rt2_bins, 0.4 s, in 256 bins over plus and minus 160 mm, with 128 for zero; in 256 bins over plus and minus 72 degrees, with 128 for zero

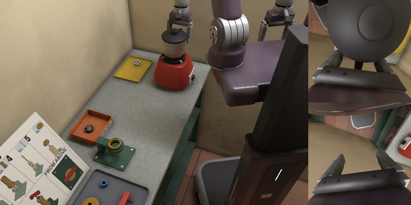R 245 -86 280, 0 0 -100, 0 100 0, 94. L 438 277 207, -14 7 -99, 49 87 0, 87. Base. Camera -675 501 899, 71 -6 -71, -12 -99 -4

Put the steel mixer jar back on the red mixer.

0 128 128 128 128 128 128 0 126 127 152 128 128 128 1 128 128 128
